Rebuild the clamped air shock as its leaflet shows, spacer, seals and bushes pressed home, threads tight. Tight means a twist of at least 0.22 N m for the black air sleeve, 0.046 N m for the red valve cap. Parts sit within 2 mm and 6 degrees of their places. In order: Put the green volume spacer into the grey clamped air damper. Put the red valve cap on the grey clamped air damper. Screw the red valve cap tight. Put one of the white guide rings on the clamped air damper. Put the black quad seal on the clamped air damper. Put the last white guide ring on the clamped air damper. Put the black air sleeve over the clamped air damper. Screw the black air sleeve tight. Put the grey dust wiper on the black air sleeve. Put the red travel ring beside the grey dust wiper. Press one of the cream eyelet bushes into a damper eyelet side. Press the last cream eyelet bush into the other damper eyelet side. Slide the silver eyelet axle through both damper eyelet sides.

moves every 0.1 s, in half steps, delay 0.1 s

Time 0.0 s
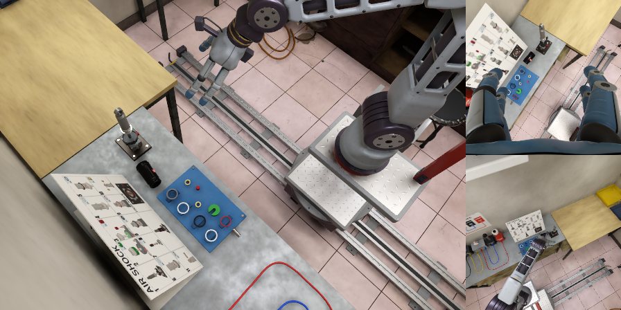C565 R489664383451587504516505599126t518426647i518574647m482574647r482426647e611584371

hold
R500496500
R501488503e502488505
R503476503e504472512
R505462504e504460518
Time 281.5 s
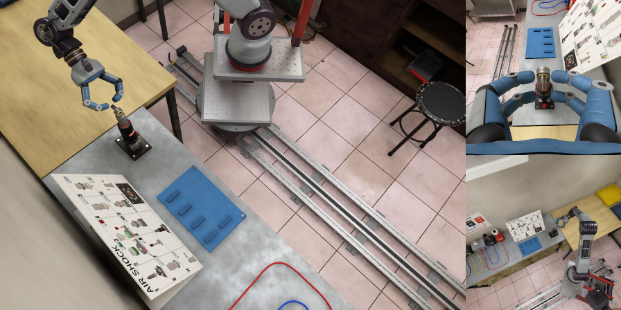C565 R419719395557561444430500429022t518481631i518519631m482519631r482481631e455624455

hold
Rt500504500i500496500m500496500r500504500
Rt500506500i500495500m500495500r500505500
Ri500495500m500495500r500505500
Rt500503500i500495500m500494500r500505500
Rt500502500i500495500m500495500r500505500
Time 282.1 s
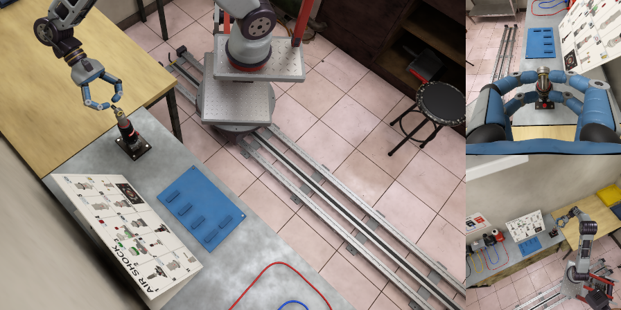C565 R419719395557561444430500429012t518486631i518515631m482515631r482485631e455624455

Rt500503500r500504500
Rt500499499i500499499m500499499r500501499
Rt500503498i500494497m500493497r500506497
Rt500501500i500499500m500499500r500501500
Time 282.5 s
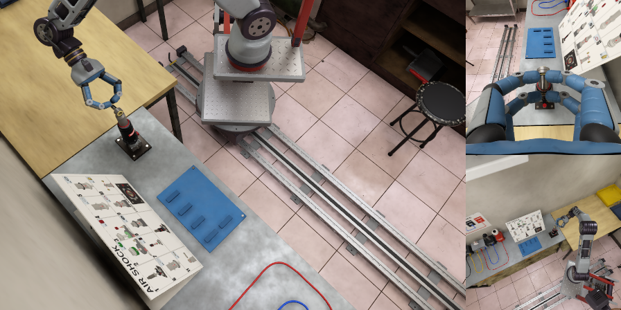C565 R419719395557561444430500429006t518489631i518510631m482510631r482490631e455624455

Rt500501500i500498499m500498499r500502499
Rt500505498i500493497m500494497r500507497
Rt500501501i500501501m500502501r500499501
Rt500500501i500503502
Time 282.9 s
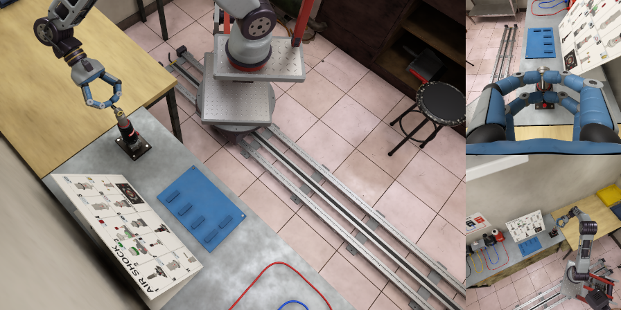C565 R419719395557561444430500429000t518491629i518507629m482507629r482493629e455624455

R501502498
R504502495
R506500494
R506498494
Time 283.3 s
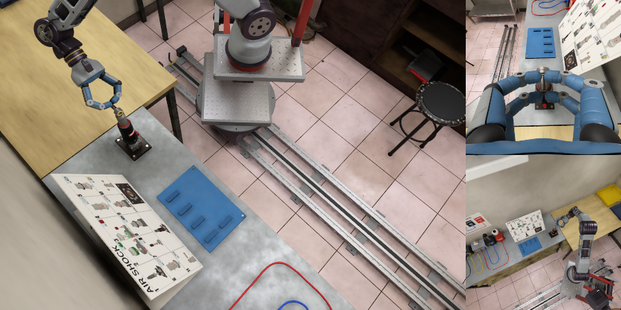C565 R420720395557561444430500429002t518491630i518509631m482509631r482491630e455624454

R506500494
R509500492
R510500491
R510500491
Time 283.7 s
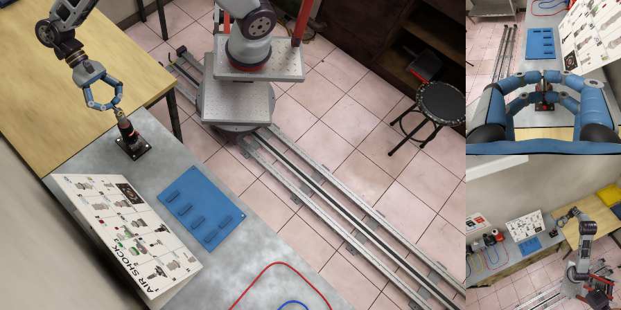C565 R421719393556561444430500429003t518491630i518509631m482510631r482491630e456623454

R506500494
R506498494
R504500495
R503500497
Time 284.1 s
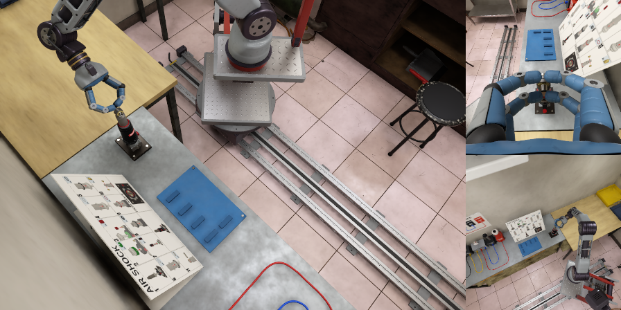C565 R423719392557561444430500429003t518491630i518509631m482510631r482491630e457623453

hold
hold
hold
Rr500499500
